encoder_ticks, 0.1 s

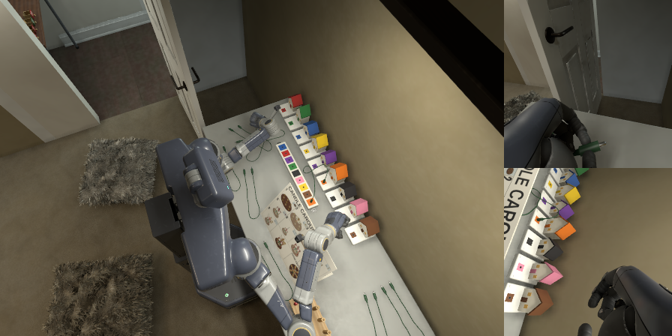R joints 67 78 -73 121 60 -66 -21, 497 -215 353, 56 -32 -76, 50 87 -1, 12, tips 17 28 106, 17 66 108, 6 44 74, -10 40 66, -21 39 60. L joints 47 28 -34 79 -34 -94 116, 454 540 132, 34 36 -87, 61 -79 -8, 1, tips 17 -34 106, 19 -56 108, 6 -45 63, -10 -43 56, -22 -42 51. Torso joints 618. Base. Camera 69 -425 1607, 14 43 -89, 93 -37 -3
2808,2932,1222,3428,2734,1292,1804,12,17,28,106,17,66,108,6,44,74,-10,40,66,-21,39,60,2587,2367,1658,2951,1660,980,3373,1,17,-34,106,19,-56,108,6,-45,63,-10,-43,56,-22,-42,51,618,0,0,2048

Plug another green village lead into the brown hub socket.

2808,2931,1221,3428,2733,1292,1803,12,17,28,106,17,66,108,6,44,74,-10,40,66,-21,39,60,2615,2364,1622,3086,1642,934,3254,0,19,-44,101,21,-46,102,6,-45,64,-11,-43,55,-21,-41,51,618,0,0,2048
